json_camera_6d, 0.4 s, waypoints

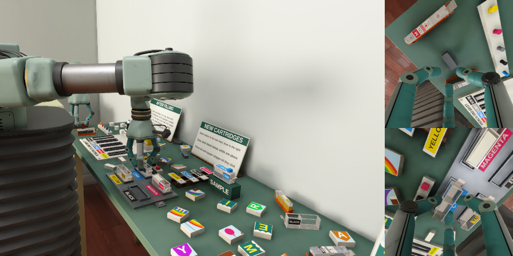R -160 115 884, -3 96 26, -83 12 -55, 28, tips 0 -22 147, 19 11 146, -19 11 146. L -525 -24 1302, 0 98 18, 83 -10 55, 32, tips 0 24 146, 21 -12 146, -21 -12 146. Base. Camera 390, 5 -96 -26
{"right": {"position": [-0.160, 0.115, 0.884], "rotation": [0.559, 0.236, -0.795, -0.829, 0.122, -0.546], "gripper": 0.028, "thumb": [0.000, -0.022, 0.147], "index": [0.019, 0.011, 0.146], "middle": [-0.019, 0.011, 0.146]}, "left": {"position": [-0.525, -0.024, 1.302], "rotation": [-0.560, -0.154, 0.814, 0.829, -0.100, 0.551], "gripper": 0.032, "thumb": [0.000, 0.024, 0.146], "index": [0.021, -0.012, 0.146], "middle": [-0.021, -0.012, 0.146]}, "base": [0.000, 0.000, 0.000]}

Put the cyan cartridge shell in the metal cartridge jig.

{"right": {"position": [-0.161, 0.120, 0.886], "rotation": [0.559, 0.236, -0.795, -0.829, 0.122, -0.546], "gripper": 0.025, "thumb": [0.000, -0.019, 0.145], "index": [0.019, 0.010, 0.145], "middle": [-0.018, 0.009, 0.145]}, "left": {"position": [-0.525, -0.024, 1.302], "rotation": [-0.560, -0.154, 0.814, 0.829, -0.100, 0.551], "gripper": 0.033, "thumb": [0.000, 0.024, 0.146], "index": [0.021, -0.012, 0.147], "middle": [-0.021, -0.012, 0.147]}, "base": [0.000, 0.000, 0.000]}
